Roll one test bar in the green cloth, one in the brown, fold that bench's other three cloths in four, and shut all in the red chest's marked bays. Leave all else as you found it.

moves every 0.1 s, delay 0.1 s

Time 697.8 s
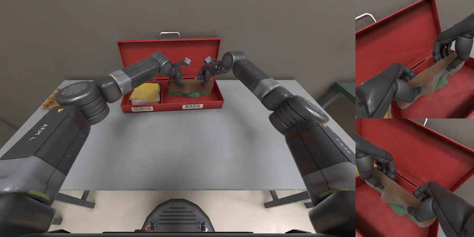C551 R531611403472596499475493597019t520532624i523568626m504563626r488560621l472559609e581571307 L502611401528596504488507401011t520464623i521433626m504442625r488447621l472443609e436563312 E500549

L500499498
hold
hold
hold
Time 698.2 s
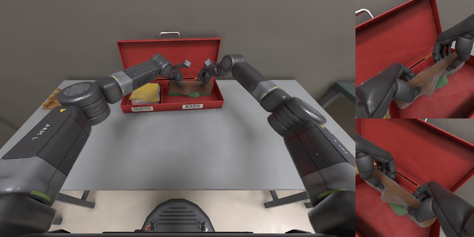C551 R532613404472596500475493597019t520532624i523568626m504563626r488560621l472559609e580572307 L502613402528596504488508401011t520463623i521433626m504443625r488447621l472443609e437563313 E500549

hold
R499500498 L500500497
R499503497 L500504496
R499508496 L500509496
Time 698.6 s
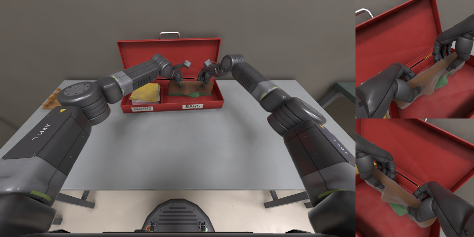C551 R532613404472596500475493597019t520532624i523568626m504563626r488560621l472559609e580572307 L502613402528596504488508401011t520463623i521433626m504443625r488447621l472443609e437563313 E500549

R500511495499499500500e498503500 L501511495499500500500
R500511494e500503499 L501511494
R500509493 L501510492499501500500
R500506490499500500500 L501507490
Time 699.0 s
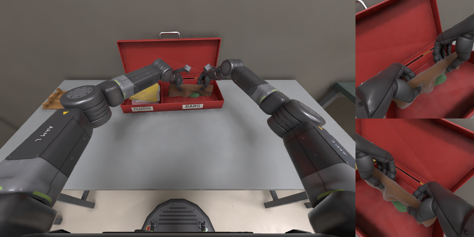C551 R532618402472596499474494596019t520532624i523568626m504563626r488560621l472559609e581574306 L503618400528596503488507401010t520463623i521433626m504443625r488447621l472443609e437566312 E500549

R500503488 L501503488499500500500
R500502486499500499500 L500502485
R500502485 L500502484499501500500
R500503485499500500500 L500503486499501500500
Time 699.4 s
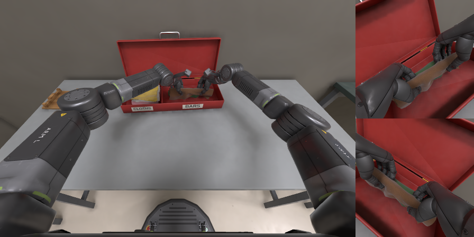C551 R532622398472596498475495597019t520532624i523568626m504563626r488560621l472559609e585576304 L503621396528596502488505401010t520463623i521433626m504443625r488447621l472443609e434567312 E500549

R500504487499500500500 L500504488498500500500
R500505489498500500500 L501506489
R499505491 L500506490
R499505492 L500506492
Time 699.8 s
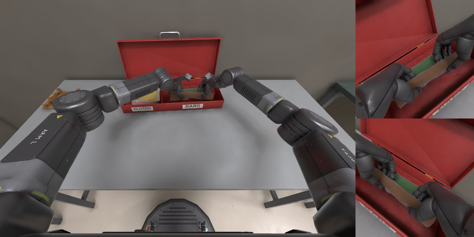C551 R533624393472596496475497597019t520532624i523568626m504563626r488560621l472559609e589578302 L504624391528596500488503401010t520463623i521433626m504443625r488447621l472443609e431569311 E500549

R499505493 L500505493
R499504495 L500504495
R499502496 L500503496
R499500498
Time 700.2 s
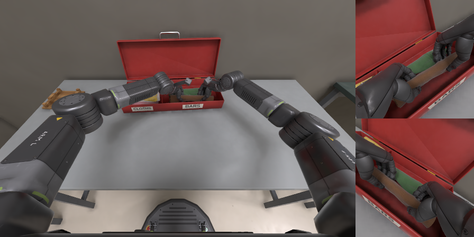C551 R533628391472596495475498597019t520532624i523568626m504563626r488560621l472559609e590580300 L504628389528596500488503401010t520463623i521433626m504443625r488447621l472443609e430571310 E500549

Rr500496499 Lr500503499
hold
hold
R499500498t500535484i498476491m500489495 L500501498m501509496r501502499
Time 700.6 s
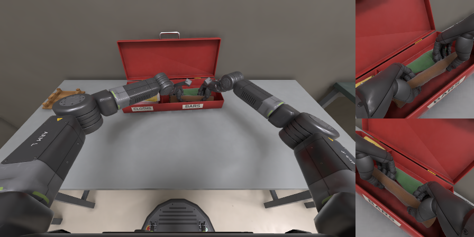C551 R533628391472596496475497597019t520532624i523568626m504563626r488560621l472559609e590580300 L504628389528596500488503401010t520463623i521433626m504443625r487448621l472443609e430571311 E500549

R499501498t499531487i498478493m500490496r500497499 Lt499477490i500519494m501505497r500498500l500498500
Rt498524491i498482495m501492497r500499499l500501500 L500501498t497495499i500509498m500497500r500492501l500493500
Rt496510498i498490498m501497499r500502500l500505500 Lt495507502i500503500m500493501r500492501e503497501
Rt496500500i499496499m501501500r500505501l500507500 Lt495507502m500493501r500493501l500493500
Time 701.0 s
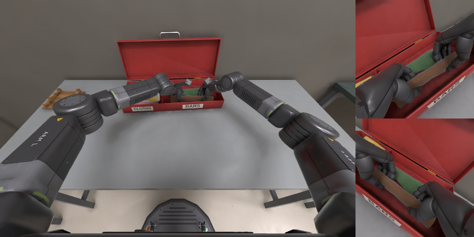C551 R533628391472596496475497597020t519531624i522567626m504563625r487560621l472559609e590580301 L504628389528596500488503401012t519464623i521433626m504442625r488446620l472440609e430571311 E500549

Rt496499500i500497499m500501500 Lt496505500m500493501r500490502
Rt497501499i500497499m500501500r500505501 Lt497500499i500504499r499489502
Rt498502499i500498499m500503500r500507501l500503500 Lm499495501r499488502l500498500
Rt498501499i500499499m500504500r500509501l500504500 Lt499499499i501501498m499493501r499487502l500497500
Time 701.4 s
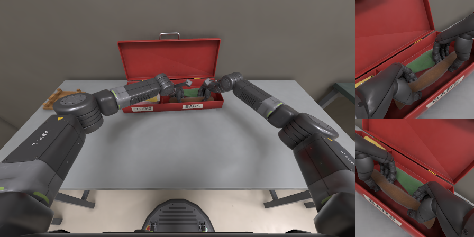C550 R533628391472596496475497597025t515526625i521567626m504564625r488562621l472566609e590580301 L504628389528596500488503401026t514475625i521433626m504436625r488438620l472433609e430570311 E500549

R500500500m500505500r500509501
Ri500499499r500508502 L498501500t500498499r500491502
R500500500t500500499i500501499m500505500r500509502l500503500 Lt500500499i500498499m500494500r500490501l500496500
Rt500499499i500502499m500502500r499510502 L498501500499500500500t501501499
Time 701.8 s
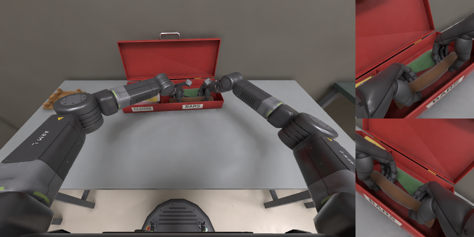C550 R533628391472596496475497597028t514525624i521567625m504569625r488568621l472570609e590580301 L504628389528596500488503401030t514476624i522433625m503430625r488429621l472431609e430570311 E500549

R500500500t500497499i500503499m500502500r499510501l500503500 Lt501503500i499496500m501494500r499491501l500496500
R500500501t501496500i500504500m500502500r499510501l500503500 L498501501i499496501m501499500l500497500
Rt501495501i500505501m500503500r499509500l501504500 Lt501505501i500494501m500499500r499492500l500495500
Rt501496501i500505501m500503500r499508500l501504500 L498500501i500496501m500501500
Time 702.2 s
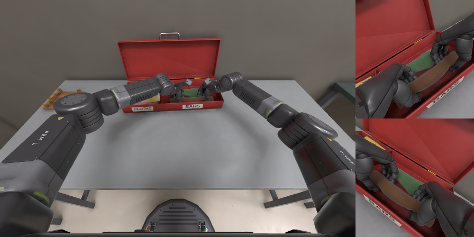C550 R532628392472596496475497597034t514523623i521571624m504572625r488576622l472574609e590580301 L504628390528596499488503401037t515478624i521429625m504424625r488423622l472426610e431570312 E500549

R501500501t500496501m500503501l500504500 Lt500504500i500496500m500499500l500497500
R501499501t500496500i500504500m500504500r500505500l500504500 L498499501t500503500i500497500m500498500r500496500l500497500
R500498500t500498500i500502500r500503500 Lr500498501
R500495500t500498500i500502500l500502500 L499495500t500502500i500498500m500498500r500498501l500498500
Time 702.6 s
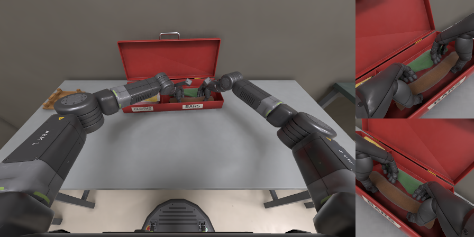C550 R533628392472596495475497597044t515517625i521576625m504576626r487583621l472579609e589580301 L504628390528596499488503401045t515483624i521423625m504423625r487417621l472421610e431570311 E500549

R500491500t500498500i500502500m500502500l500502500 L499491500t500502500i500498500m500498500l500498500
R500486500r500497500 L499487499t500502500r500502500
R500483499r500496500 L499483498r500504500
R499478498501500500500 L500478498501500500500r500504500
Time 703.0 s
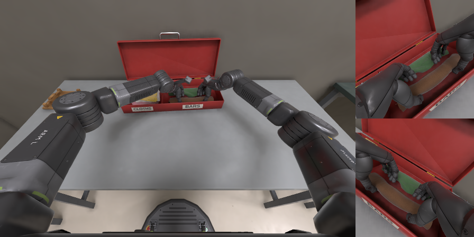C551 R533624392472596495475497597049t515515624i521579625m504579625r487583621l473582609e590578301 L504624390528596499488503401049t515485624i521421625m504421625r487416622l472418610e430568311 E500549

R499473497503500500500r500498500 L500473497503500500500
R500467496504500500500e511487499 L500468496504500500500
R500466495505500500500e511486499 L499467496505500500500
R499471496504499500500 L499471496505500501500
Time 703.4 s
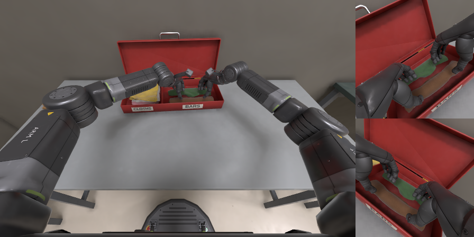C551 R533614391472596499475494597050t515515624i521579625m504579625r487580621l473582609e593574301 L504614389528596503488506401050t515486624i521421625m504421625r487419622l472418610e427564311 E500549

R499479497503500500500 L499479497503500500500
R499490498502500500500 L500490498501501500500
hold
L500499499500500500500
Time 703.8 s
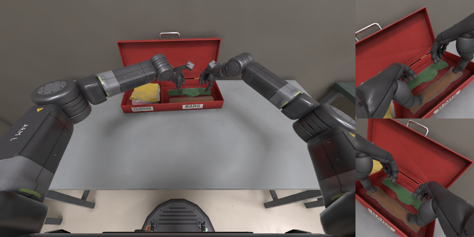C551 R533605391472596504475489596050t515515624i521579625m504579625r487580621l473582609e596571301 L504606389527596507487511401050t515486624i521421625m504421625r487419622l472418610e425560312 E500549

R500499499
hold
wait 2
R498499499 L498499499
hold
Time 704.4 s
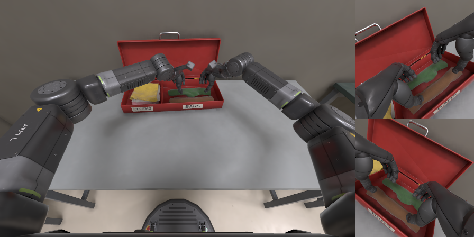C551 R533605391472596504474489596050t515515624i521579625m504579625r487580621l473582609e596572300 L504606389527596507487511401050t515486624i521421625m504421625r487419622l472418610e425560312 E500549

hold
hold
R499498498 B500503500
B500512500
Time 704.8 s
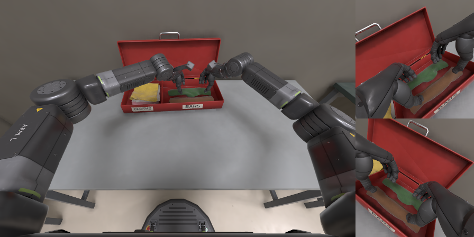C551 R532606391472596504474489596050t515515624i521579625m504579625r487580621l473582609e596572300 L504606389527596507487511401050t515486624i521421625m504421625r487419622l472418610e425560312 E500549

R498498499500500500500 B500524500
L494498499 B501537500
B501547500
B501555500
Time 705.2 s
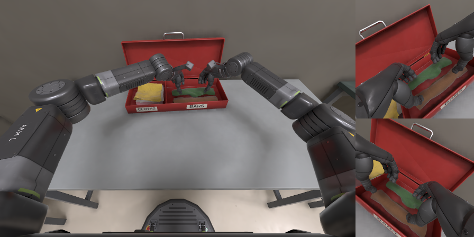C551 R531605391471596504474489596050t515515624i521579625m504579625r487580621l473582609e593571301 L502605389527596507487511401050t515486624i521421625m504421625r487419622l472418610e422560311 E500549

B501558500
B501560499
B501558499
B501553500
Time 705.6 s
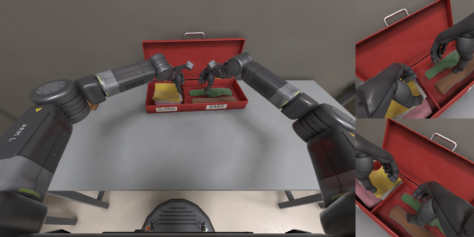C551 R532605391472596504474489596050t515515624i521579625m504579625r487580621l473582609e596571300 L503605389527596507488511401050t515486624i521421625m504421625r487419622l472418610e425560311 E500549

B501547500
B501538500
B501526500
B500513500
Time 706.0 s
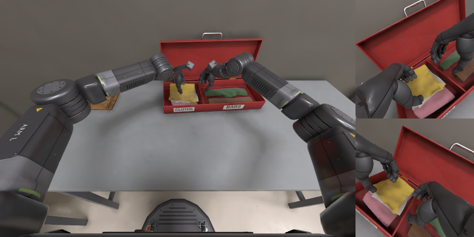C551 R533605391472596504474489596050t515515624i521579625m504579625r487580621l473582609e597572300 L504605389528596507488511401050t515486624i521421625m504421625r487419622l472418610e426560312 E500549

hold
hold
hold
hold
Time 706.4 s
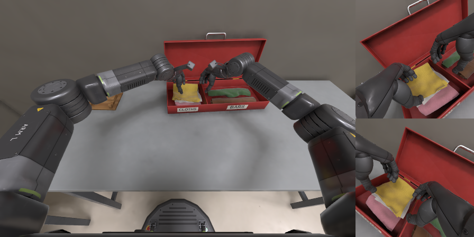C551 R533605391472596504475489596050t515515624i521579625m504579625r487580621l473582609e596572300 L504605389527596507487511401050t515486624i521421625m504421625r487419622l472418610e425560312 E500549

hold
hold
hold
hold
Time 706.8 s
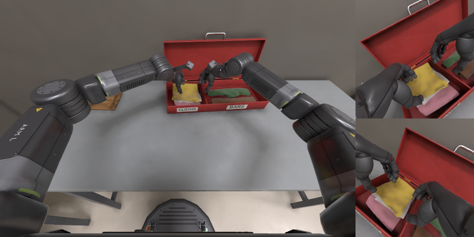C551 R532605391472596504474489596050t515515624i521579625m504579625r487580621l473582609e596572300 L504605389527596507488511401050t515486624i521421625m504421625r487419622l472418610e425560311 E500549

hold
R500498499t500501500 L499498498i500499500
R500495499502501500500t501504500i500498500m500499500r500498500l500499500 L494496495501500500500t500501500m500499500r500499499l500499500
R501490499504501499500t501508499i500496500m500498500r500497500l500498500 L487492492502500501500t500503500i500497500m500497500r500498499l500497500
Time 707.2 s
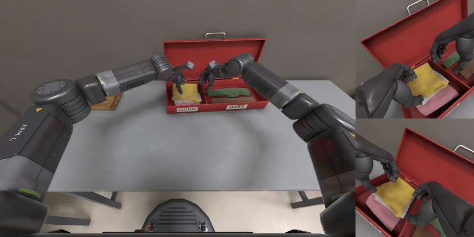C551 R532605391472596504474489596050t515515624i521579625m504579625r487580621l473582609e596572300 L504605389527596507487511401050t515486624i521421625m504421625r487419622l472418610e424560311 E500549

R502484498506502499500t500502500i500499500m500499500 L479488485502499502500r500498500
R503478498508503498500t500507499i500496500m500497500r500498500l500497500 L472484480503499502500r500498500
R505474499509504498500t500498500i500499500m500498500l500498500 L467483476504499502500t500502500i500498500m500498500l500499500
R506472499510505498500t500502500i500498500m500499500r500498500l500498500 L463484474505499503500t500502500i500498500m500498500r500498500l500498500
